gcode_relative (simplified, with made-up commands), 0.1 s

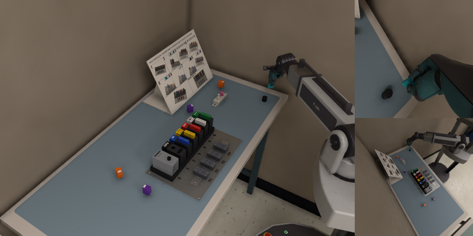R 322 -625 97, 0 0 -100, 15 -99 0, 8, tips 16 36 121, 23 59 122, 6 58 123, -8 28 67, -17 31 59. Base. Camera 448 968 1142, 18 -74 -65, -97 -24 1

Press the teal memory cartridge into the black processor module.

G91 G1 X12.7 Y20.2 Z3.3 A-0.2 B0.3 C2.3 S0.0
M100 (thumb) 0.0 1.0 -1.0
